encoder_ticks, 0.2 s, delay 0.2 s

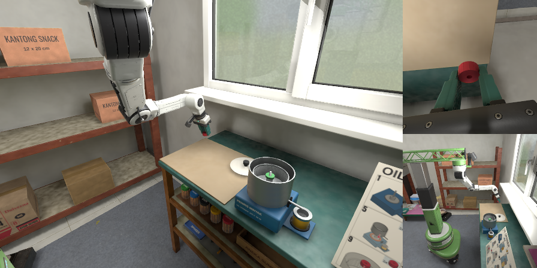R joints -71 43 73 72 -42 -65 3, 868 231 81, 39 2 -92, -5 100 0, 31. Torso joints 524. Base. Camera 91 -445 562, 66 61 -43, 67 -74 -2
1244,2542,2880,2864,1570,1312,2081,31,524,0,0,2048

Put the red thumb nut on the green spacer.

1226,2541,2886,2897,1572,1289,2072,24,525,0,0,2048
